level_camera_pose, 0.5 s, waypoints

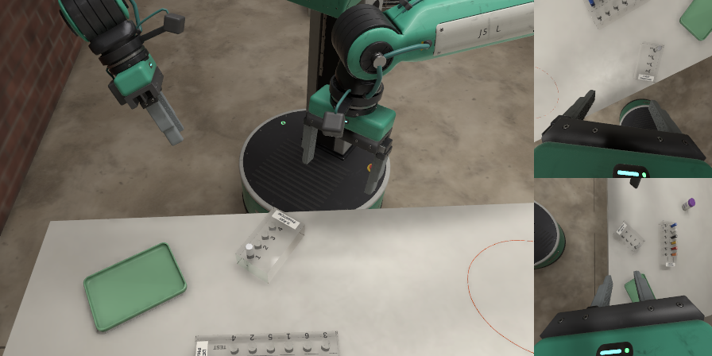R -168 488 500, 41 86 -31, 17 -40 -90, 40. L 92 512 431, -8 99 -13, -81 1 59, 100. Camera 706, -3 77 63, 100 4 0
R458622375541586469517460410040 L523628358492599487419501559100

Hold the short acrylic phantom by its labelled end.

R470635361563560451466465413040 L505653362486597479418501558100
